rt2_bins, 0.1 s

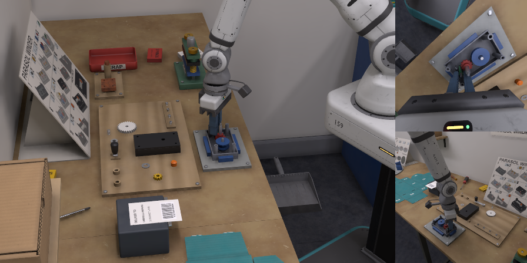R 358 -316 34, -1 0 -100, 88 48 0, 12. Base. Camera 1316 889 1020, -50 -67 -54, -80 60 0

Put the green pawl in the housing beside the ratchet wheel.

0 128 128 128 128 128 128 197 128 128 128
